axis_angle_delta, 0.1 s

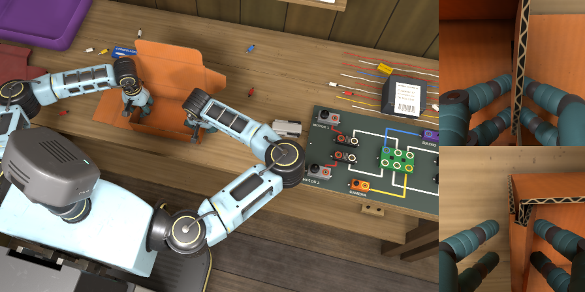R 474 -131 42, 21 6 -98, -2 100 6, 31, tips 19 -20 131, 19 28 132, -19 27 131, -19 -21 131. L 487 97 16, -1 0 -100, 0 100 0, 0, tips 18 7 129, 19 -5 129, -19 -1 128, -19 12 129. Base. Camera -65 -378 1181, 38 14 -91, 26 -96 -4

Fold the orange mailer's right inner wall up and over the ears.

right position: -0.9 0.0 -0.1; rotation: 0.42 -0.90 -0.04 5.8; gripper: 2.6; thumb: 0.0 0.5 0.0; index: 0.0 -0.1 0.0; middle: 0.0 0.0 0.0; ring: 0.0 0.4 0.0
left position: 0.0 0.0 -0.5; rotation: -0.67 0.55 -0.50 0.3; gripper: 0.0; thumb: 0.0 -2.3 -1.4; index: 0.0 3.6 -3.2; middle: 0.0 2.4 -1.6; ring: 0.0 -2.9 -1.7
base: 0.0 0.0 0.0
